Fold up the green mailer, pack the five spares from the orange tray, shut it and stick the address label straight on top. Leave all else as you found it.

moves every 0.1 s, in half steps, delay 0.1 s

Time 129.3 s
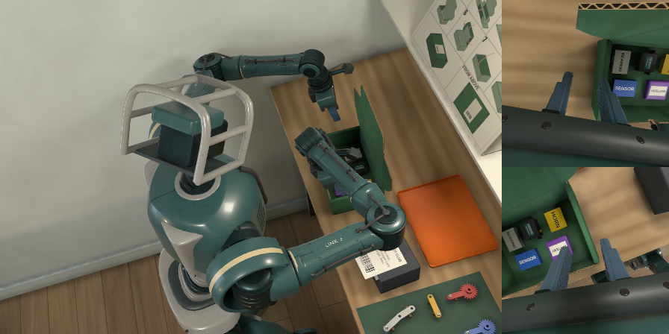C553 R505864492534594499498500400040e518809422 L509868557524597495499495400035e425826578

B468510432
B471509438
B475507447
B481505460
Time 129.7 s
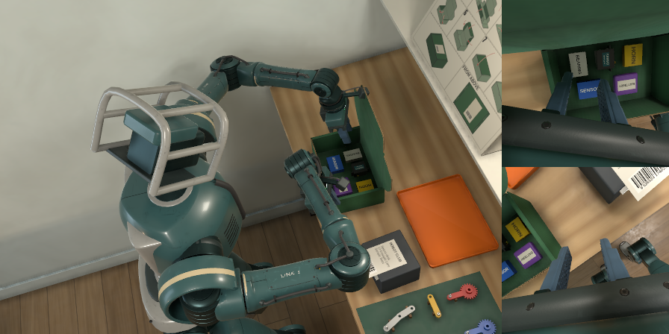C553 R499864475534594493481500402040e502809407 L514868539523597490481495402035e434826575

B488503475
B495501490
hold
hold
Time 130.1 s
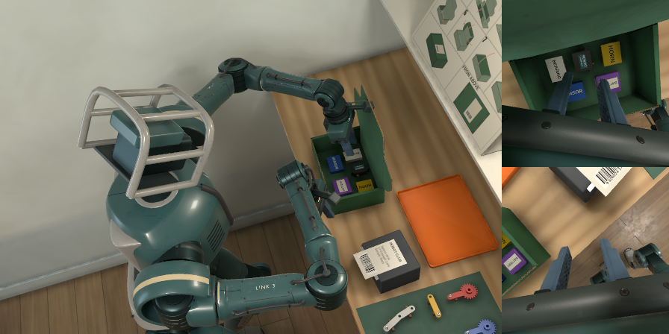C553 R494864468533594491472500404040e492809399 L515868530522597489473495404035e439826572

hold
hold
R517486513519508517500 L484506532501482490500
R533472525537518532500 L471512565503464477500
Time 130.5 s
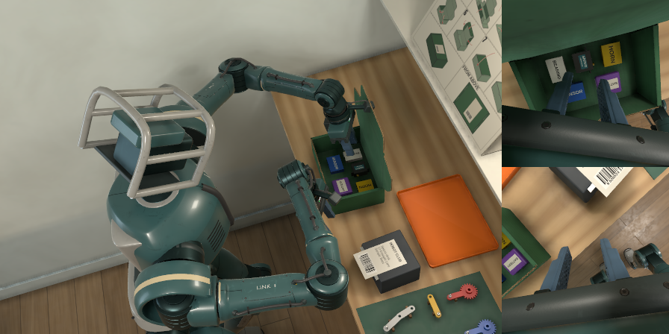C553 R495864468531595492472501404040e493810397 L515868530524597489475495403035e435826574

R539466528542522538500 L463514576503458473500
R540466530545522539500 L462514575503458473495
R540466530545520539500 L467518567504462475500
R542466529544520537500 L473524557504468479500
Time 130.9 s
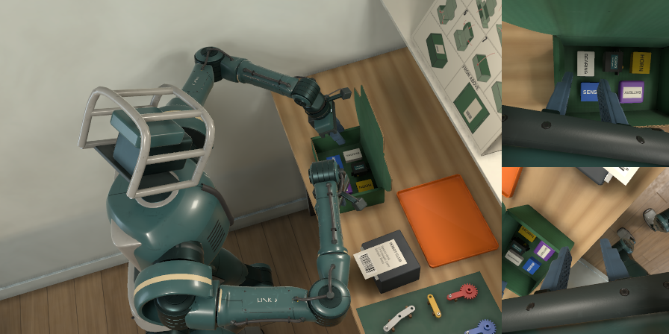C553 R502857474507598517456518412040e492814390 L508871545541591500502499400034e419819581

R540468530544522537500 L483540535502480487500
R540468530543522540500 L494556513
R540468530543520540500 L498566501
R540466533544520537500 L500562500
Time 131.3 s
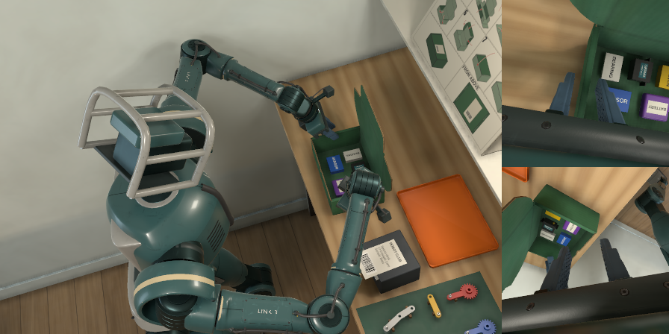C553 R511850480485586548436529429040e491821387 L504879553550586509518500402030e412815582

R539466531543522535500 L499536498
R539466531544522537500 L497512499
R539466531545522539500
R540466533545522539500e490530522 L500500500
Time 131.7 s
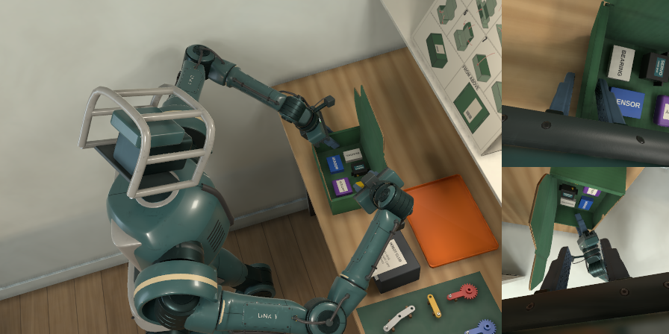C553 R521841488473555579416526453040e487831390 L504888553550586509518500402030e413818581

R541468532542522538500
R540468530542520538500
R539466531544520537500
R535468528540520534500
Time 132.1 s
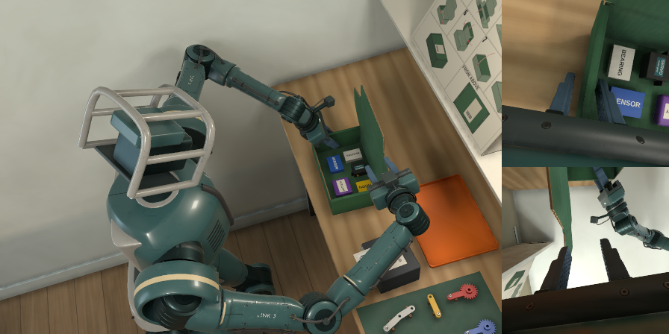C553 R529835494474522594405514471040e485836395 L504888553550586509518500402030e413819581

R522482518524514521500
R507494505508506507500
hold
hold
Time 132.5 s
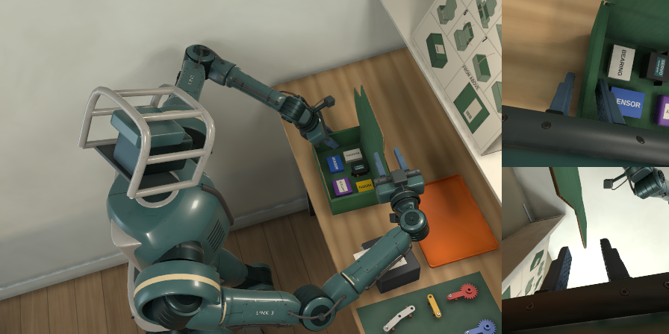C553 R534830498482500598402502482040e483840400 L504888553550586509518500402030e413819581

hold
hold
R498500517 L500500500500500500482
R495500535499498503485 L500500500500500500470
R493500541
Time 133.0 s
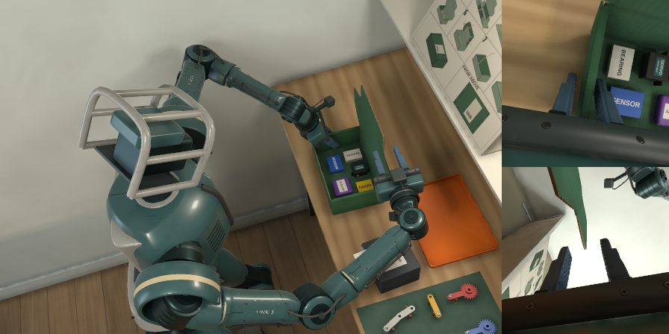C553 R534830500482500598402502482040e483840401 L504888553550586509518500402021e413819581

R494500538
R496500533
R495500528500500500475
R497500518
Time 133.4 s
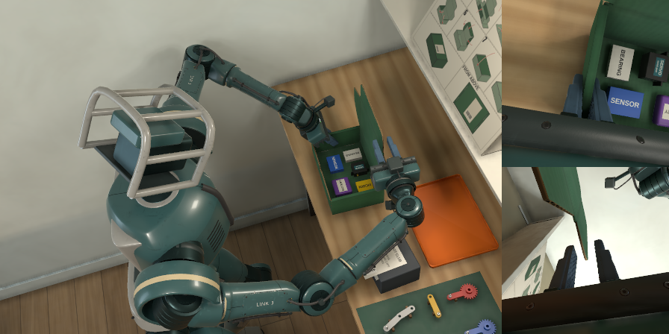C553 R532830508481500598402501481021e483837408 L504888553550586509518500402009e413819581

hold
hold
R499500498500500496500
R489502497506500474500
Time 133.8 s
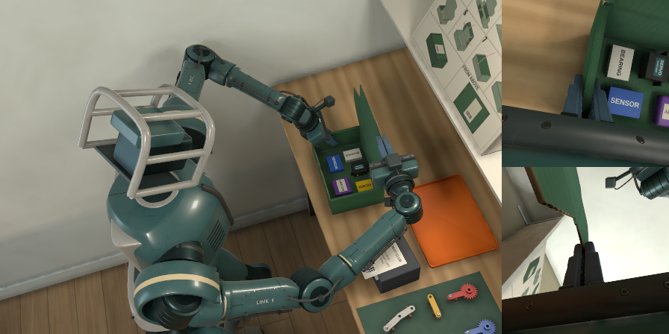C553 R532830510481500598402502481002e482837410 L504888553550586509518500402009e413819581

R478506494510500448500
R474510494510500437500
R474514494511500434500
R476518495512500433500e487526485
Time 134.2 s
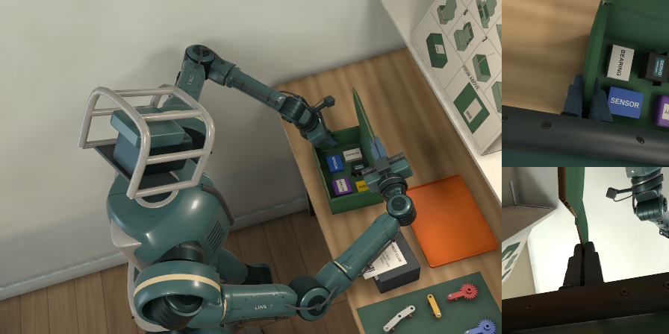C553 R527831509482500598409537483002e480842408 L504888553550586509518500402009e413819581

R479520496512498433500
R479524496511498434500
R482526497511498434500
R485528497511498434500
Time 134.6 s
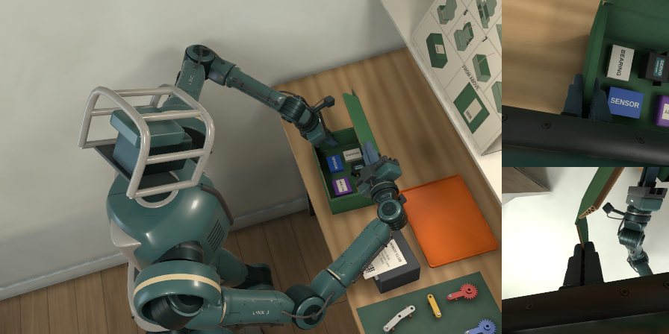C553 R522834508482499598438578489002e477847405 L504888553550586509518500402009e413819581

R487528498511498434500
R492530498512498436500
R496530500510498437500
R498532501510500437500
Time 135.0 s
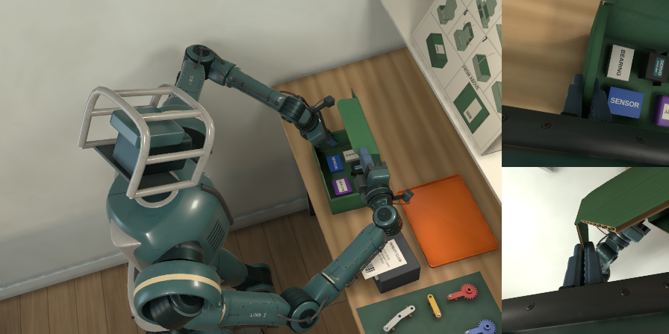C553 R520839507482499598482598498002e474852405 L504888553550586509518500402009e413819581

R500532500509500435500
R505532501509500435500
R508532502509500435500e501500506
R510530501509500435500
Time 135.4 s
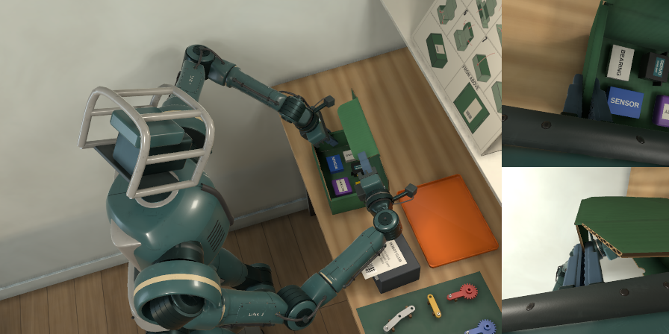C553 R520844507482499598530595507002e471853407 L504888553550586509518500402009e413819581

R513528502509500435500
R515526503510500437500
R518526503510500437500
R521524504509500435500
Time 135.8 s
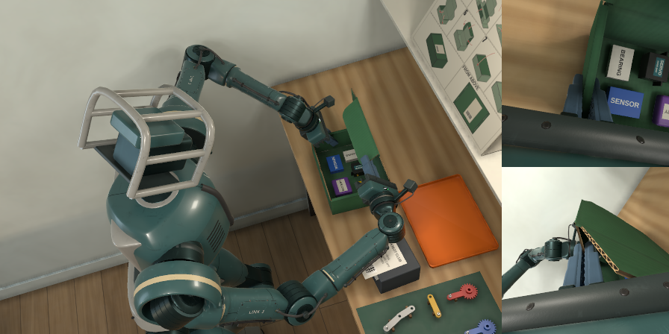C553 R523848508481499598571569515002e472853410 L504888553550586509518500402009e413819581

R521520504509500439500
R513516502504500463500
R505510501499502491500
R495504499492502526500
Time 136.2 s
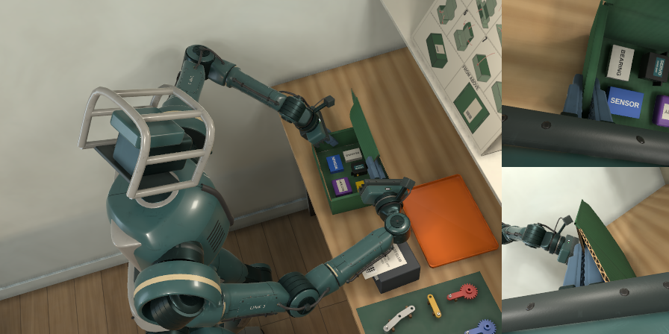C553 R526851508481499598590540518002e473849413 L504888553550586509518500402009e413819581

R485498497487500554500
R482492497485500566500e493514476
R482488497484500569500e498512476
R485486497485500571500e498508480
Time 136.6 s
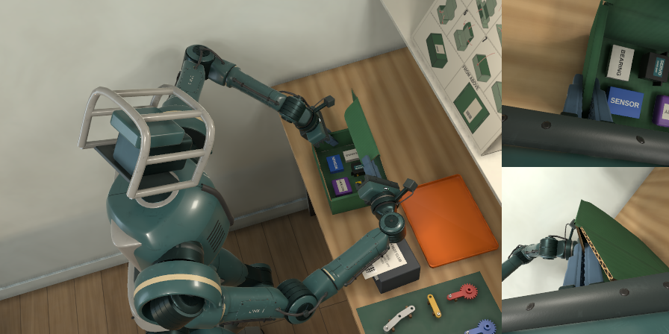C553 R523848508482499598568572513002e472852410 L504888553550586509518500402009e413819581

R487482498485500571500
R490480499485500571500
R492480498487500570500
R496478500486500568500
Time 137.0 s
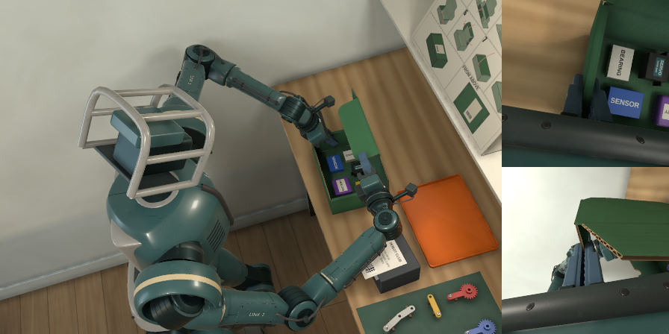C553 R520843507482499598517598504002e472853406 L504888553550586509518500402009e413819581

R500478500487500565500
R500488500492500542500
R500498500
hold
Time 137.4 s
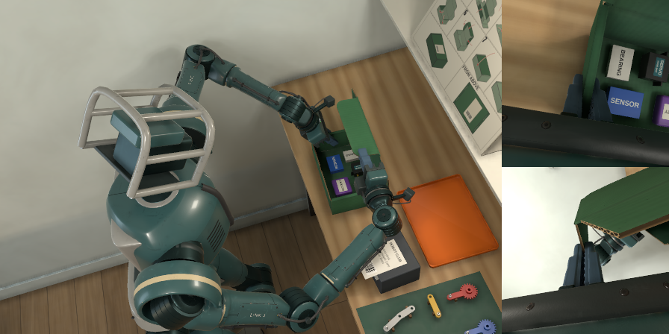C553 R520839507482500598487599498002e473852405 L504888553550586509518500402009e413819581

hold
R500502500498500501523 L498500501500500500515
hold
hold
hold
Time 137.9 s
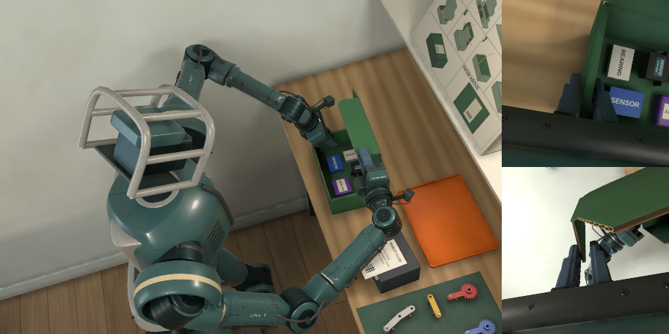C553 R520840507482500598486599497019e473852405 L504888553550586509518500402023e413818581

hold
hold
R503500485 L500480500500500500506
R508500454 L497444499
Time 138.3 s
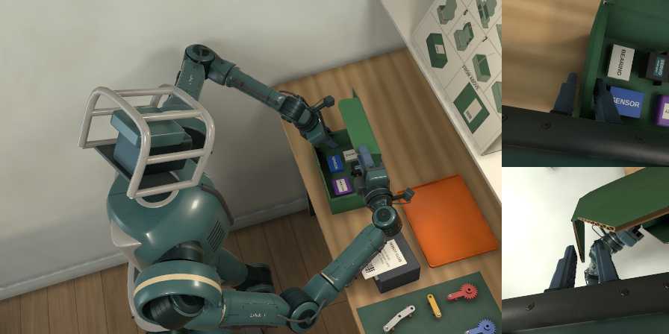C553 R520840507482500598486599497025e473852405 L504887553550586509518500402024e413818581

R510500432501498497510e502508451 L498422501500504500509
R510500430500496496500e503504450 L500422507500512500500
R511502443497492483500e512490465 L505436518499528498500
R513502458492484463500 L514452529498546497500
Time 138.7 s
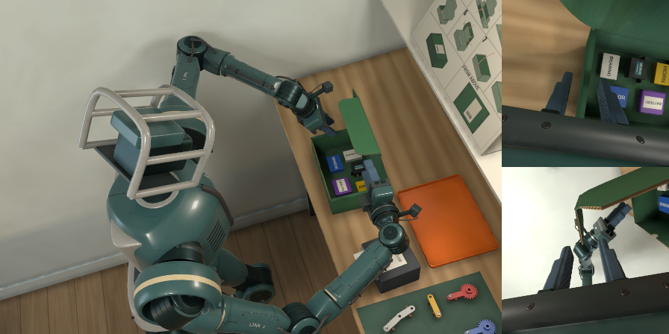C553 R522840493480501598489599497035e473854396 L504872554550586505511500401035e410811583

R514504471488478451500 L519462537499558494500
R513506479487476450500 L520466539499560494500
R513504483489476449500 L520466539499560494500
R514504485488476447500 L522464538499564494500
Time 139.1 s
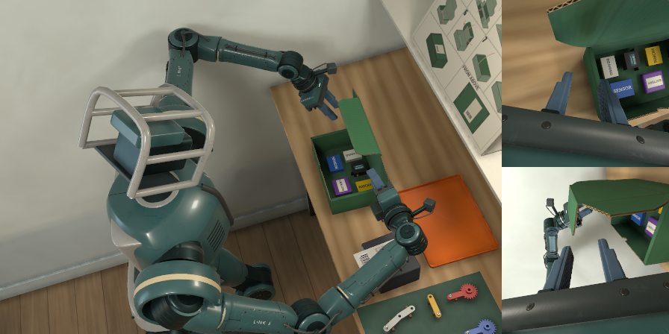C553 R525841487467521592531594490035e481843395 L508862563551584480464499407035e407804583

R515506489487476445500 L523464535499566494500
R516506491487476445500 L523464533499566494500
R517504493487476445500 L525462527499566491500
R518504495487476445500 L526462522499566491500e591544478
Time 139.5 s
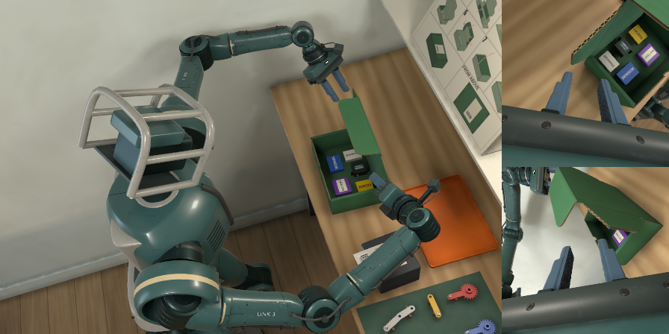C553 R528842485464541584564576491035e486835397 L513855570541581458428501430035e414811583

R514506497487476445500 L529462518499566494500e613524468
R513504499488476447500 L529462511500564496500
R514504501488476447500 L528464505501556495500
R514504501488478447500 L516478500501534497500
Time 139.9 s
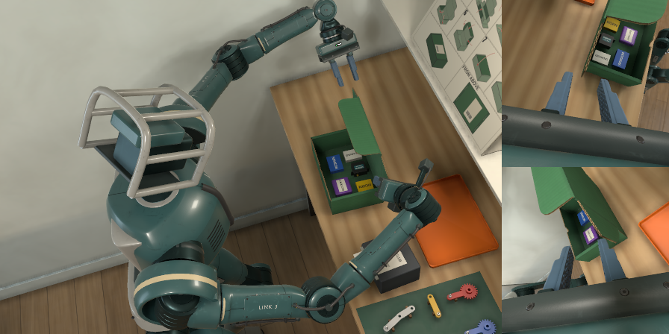C553 R531843484471561573590543500035e489827399 L519846573521578441404505472035e437817576

R513504502487478445500
R511504503487476445500 L499502503503502501500
R510504506489476449500e506486490
R508502502494486469500
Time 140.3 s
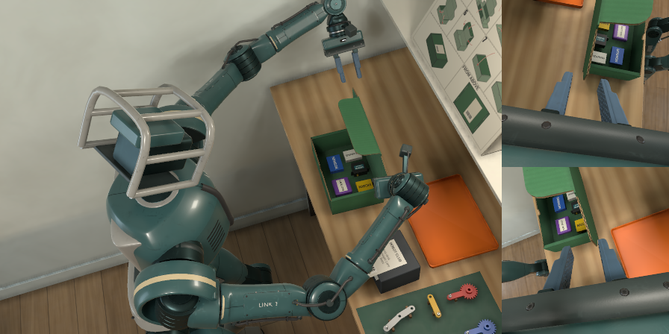C553 R534844485488577563599503515035e490824399 L520844573515578440402506482035e446814572

hold
R500500500499500498500
hold
R501502502 L502502499
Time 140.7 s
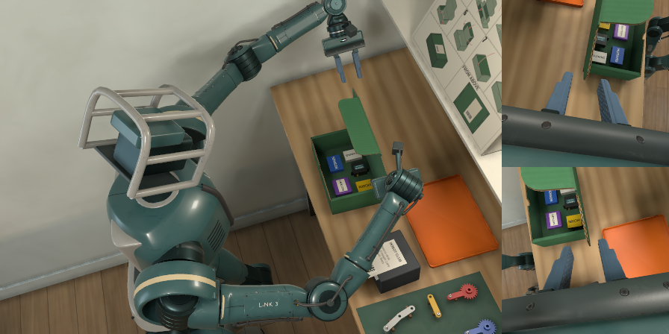C553 R535844485493579561598494519035e490822398 L520844573515579440402506482035e446814572

R508514514500496504500 L505514488499500503500
R512528525500490507490 L507528475499502505490
R505536532 L506538471
R496538530 L506540471
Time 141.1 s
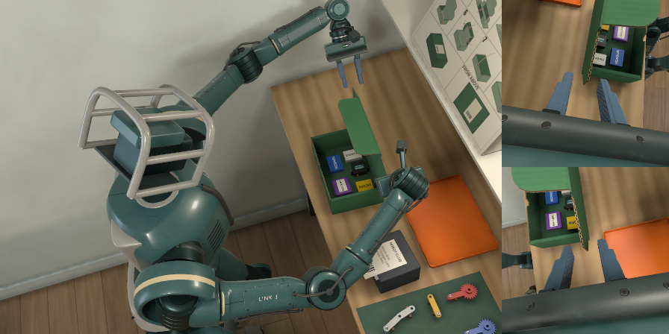C553 R536848489488579560597497523029e490821403 L521848570513579439402503483030e447816571

R494538526 L505536472
R495532524499500498475 L506532474500500500475
R497520515 L504518486
R499506505500500500500
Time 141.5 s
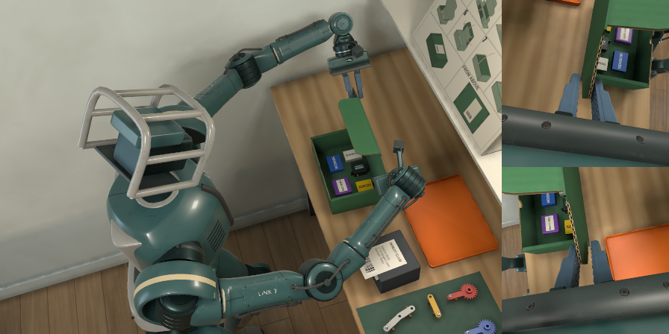C553 R535856494488579560597497524012e488823409 L522856564513579440401503483012e445821571

hold
R500500500500504500500 L498500501500496500500
R495502499500524500500 L493502500500478500500
R486504496500544500500 L487504498500456500500
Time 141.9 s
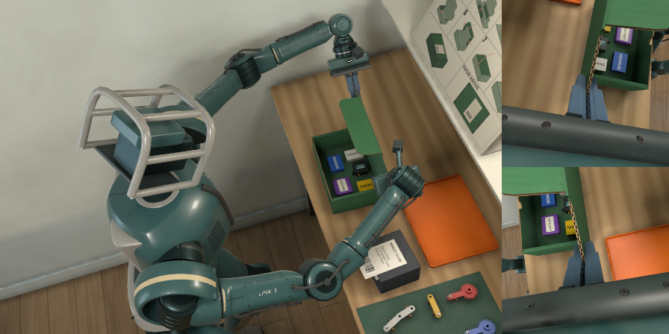C553 R535856495490579561598497520002e488823409 L522856564515579440402503480002e445821571

R480506498502554499500 L484504496499448498500e404494541
R481506499503554501500 L483506494500446500500
R483506503501556502500 L484504493498444501500
R482506505502556503500 L484504493499444503500
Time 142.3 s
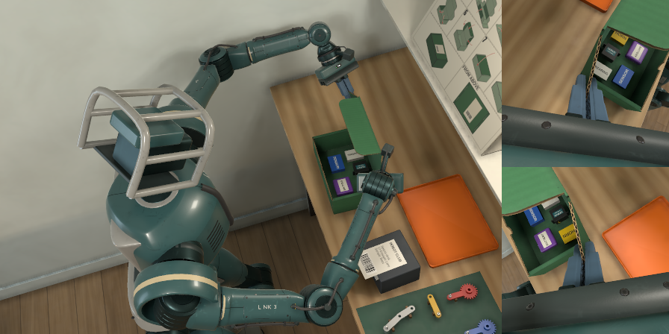C553 R531856495515578561598496481002e487831398 L519856562538577449417504444002e426820579

R483506507501556502500 L486504492499446503500
R484506509501554502500 L488504491501446502500
R485506511501556502500 L489504488501444502500
R486506512501556502500e494504538 L490502487499446503500
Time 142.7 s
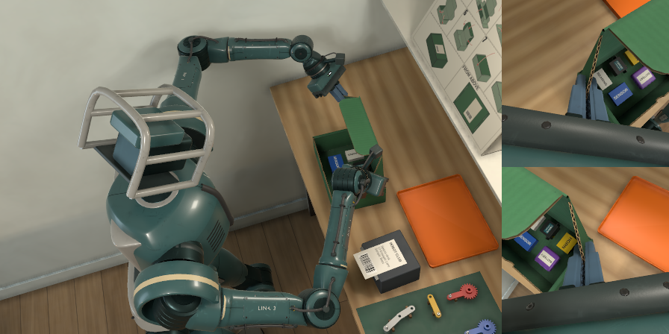C553 R527856496539577551582497442002e485835398 L516856559555577468447503415002e412811583

R489506513501554502500 L492502486498448501500
R491506512501554502500 L494502485498446501500
R492504514501556502500 L496502484497446502500
R493504516499556503500 L499502482497446502500
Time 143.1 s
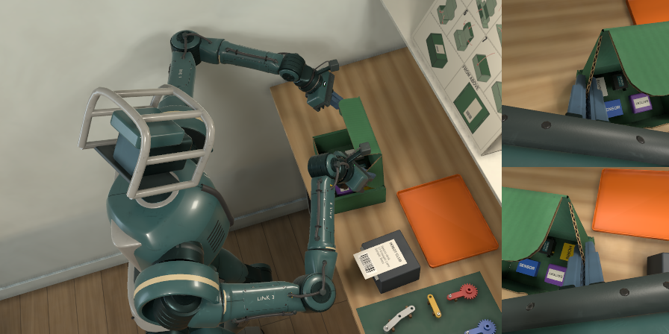C553 R524856500558576530547499412002e482836411 L514857555565576494490501401002e409807583

R496504516499556503500 L502502483497448502500
R496506514500552500500 L500502484497452499500
R490510506503532489500 L494506490500468488500
R485512497502512480500 L488510495504488479500
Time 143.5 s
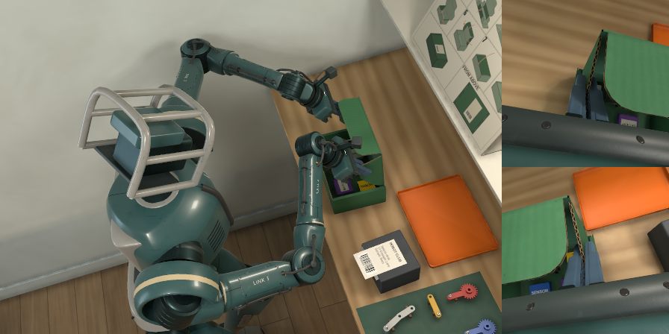C553 R523857503565575511515501401002e478835423 L514857552565575514522500402002e413814582

R483514494502502476500 L483512498505500476500
R483516494504500475500 L481512499507500475500
R484516496504500475500e497516483 L481514499507500475500
R484516496504502475500e497512488 L483514498505500476500
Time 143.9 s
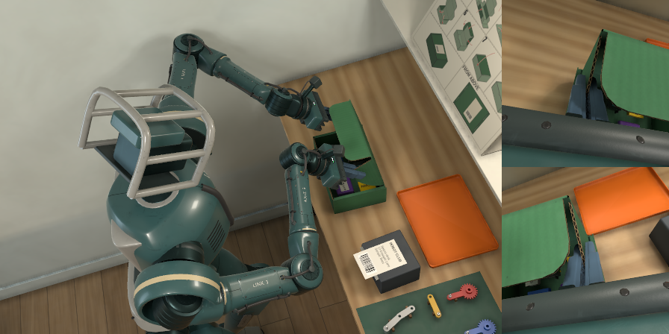C553 R519859502579560513514502401002e477840421 L510859551578560518523498403002e408809583

R484516496503502473500 L483514498505498476500
R485518495503500473500 L483516498505498476500
R485518495503500473500 L485516497507500475500
R486518496505502472500 L485518497507500475500
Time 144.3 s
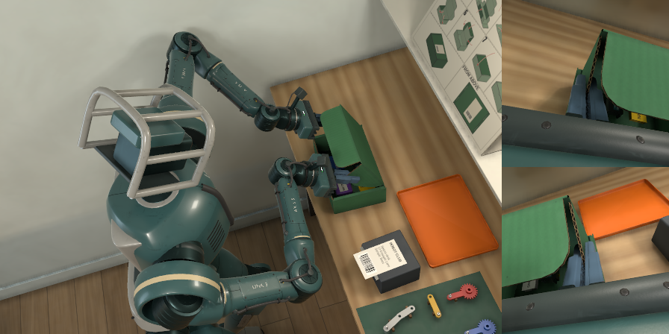C553 R516863501589543515515503401002e476843419 L507862551589542520523497403002e406807583

R489518497505502472500 L487518498505498476500
R489518497505502472500 L487518498505498476500
R489518497505502472500 L487518498505500476500
R489518497503502473500 L490518499505500476500
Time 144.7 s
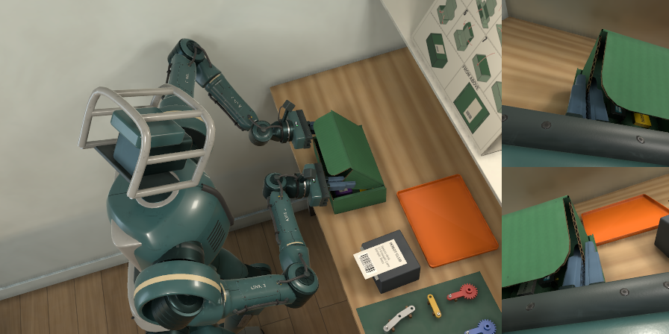C553 R513867501596524516515504401002e474847418 L504866550595523521522497403002e406813583

R495512499502500483500 L495512499504500486500
R497504499500500493500
hold
hold
R500500500 L500500500498498501514
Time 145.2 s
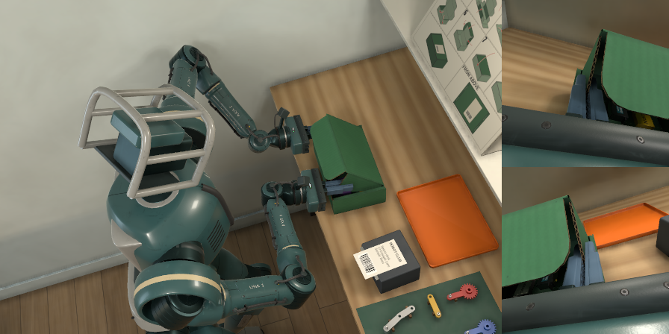C553 R512869500598515516516504401002e472849418 L503868550597513521522497402002e406819582

hold
hold
L500500500501500502500
L495500499
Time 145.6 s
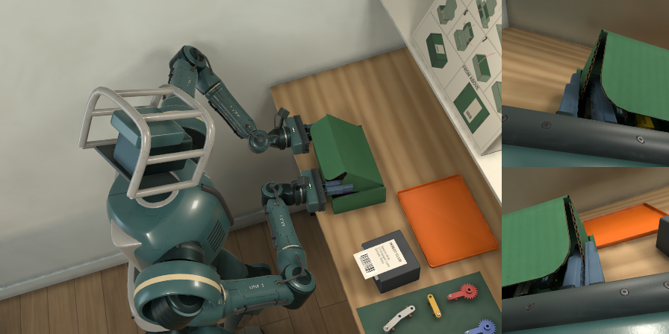C553 R512869501598515516516504401002e472849418 L503868550597514522522496403016e406819582

L474496494
L453494490
L444492491
L445492497
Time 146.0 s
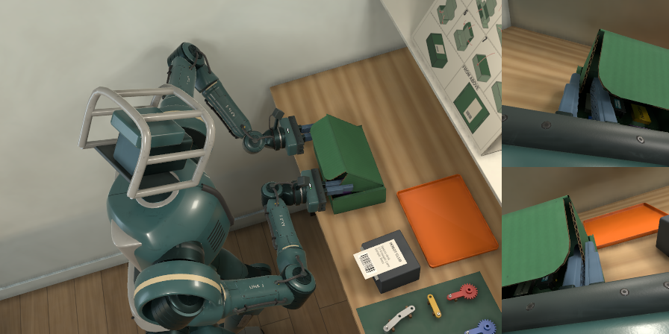C553 R512869501598515516516504401002e472849418 L498867549597514522522496403016e404815582

L456492528
L470488556501504502500
L485468555508522514500
L496448537513540527500e496332477
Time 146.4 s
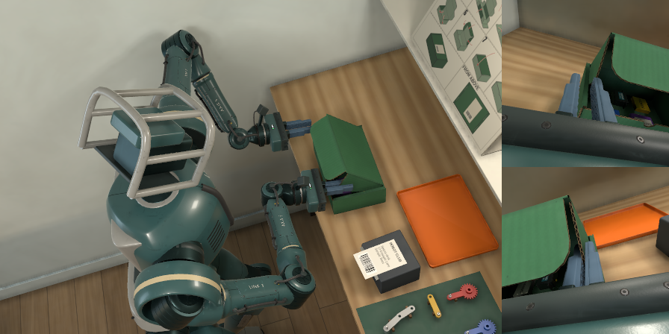C553 R512869500598515516516504401002e472849418 L488865554597515520521497402016e403802583

L501434525517548534500e492322454
L499436522518546536500e485348442
L498462517513528523500e475422464
L499486510505508509500e461494492
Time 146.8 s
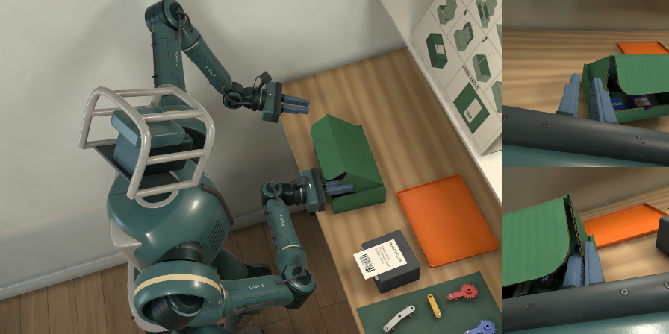C553 R512869500598515516516504401002e472849418 L488851561592538490485511402016e400765574

Le456526507
Le457530509
Le463530508
Le466530506
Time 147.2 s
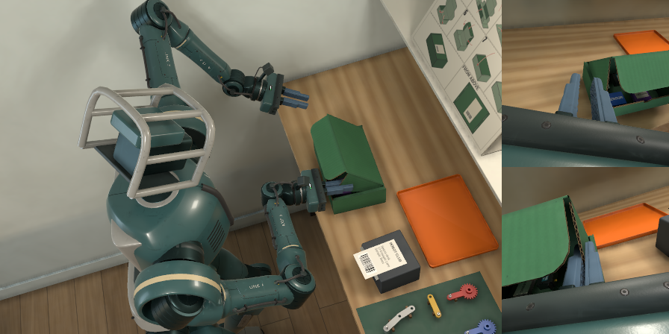C553 R512869500598515516516504401002e472849418 L488851562591540489484511402016e393769575

Le468532505
Le467532503
L500502500e467532503
Le473530502
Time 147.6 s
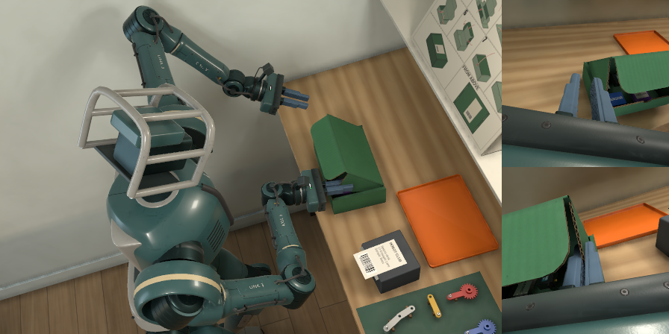C553 R512869500598515516516504401002e472849418 L488851562591540489484511402016e386775576

L500500500e475530501
Le472530500
Le474532499
Le476532498
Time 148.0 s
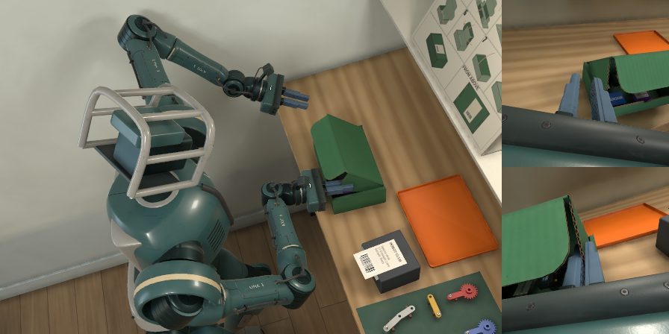C553 R512869500598515516516504401002e472848418 L488851562591539489484511402016e380782576

Le477530497
Le482528497
L500500500e482528497
L500500500500502500540e482528497
